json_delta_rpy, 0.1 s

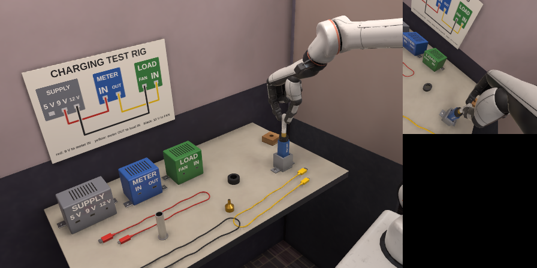R 497 -50 189, 0 -1 -100, 100 -8 0, 0, tips 21 52 176, 23 80 178, 9 64 89, -15 61 79, -31 59 72. Camera -73 775 689, 66 -57 -48, -68 -73 -8

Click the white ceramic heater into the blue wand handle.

{"arm": {"position": {"x": -0.1, "y": 0.0, "z": -3.0}, "thumb": {"thumb_x": 0.0, "thumb_y": 2.0, "thumb_z": -1.0}, "index": {"index_x": 0.0, "index_y": -3.0, "index_z": -1.0}}}
